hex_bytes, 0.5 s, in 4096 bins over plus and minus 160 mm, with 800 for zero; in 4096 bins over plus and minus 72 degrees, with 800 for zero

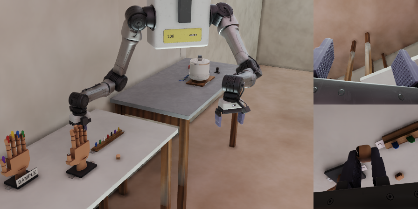R -379 827 1647, -2 100 1, 71 0 70, 19. L 317 668 1436, 0 100 0, -96 0 -27, 94. Camera 1719, 0 38 93, 100 0 0

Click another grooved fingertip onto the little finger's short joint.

6EA77767588F9B64E0FFF800800800800800800000
